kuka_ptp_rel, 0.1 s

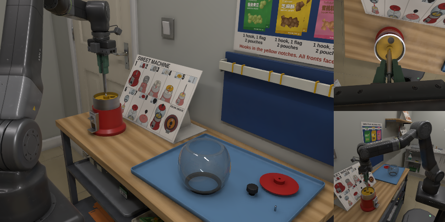R joints -44 40 60 0 79 -150, 526 362 257, 0 1 -100, 25 -97 -1, 13. Torso joints 455. Base. Camera -74 -699 560, 61 70 -37, 75 -66 0

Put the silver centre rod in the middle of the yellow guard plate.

PTP_REL {A1 0.03, A2 0.11, A3 0.06, A4 0.00, A5 -0.18, A6 -0.03}
GRIP(0.2)
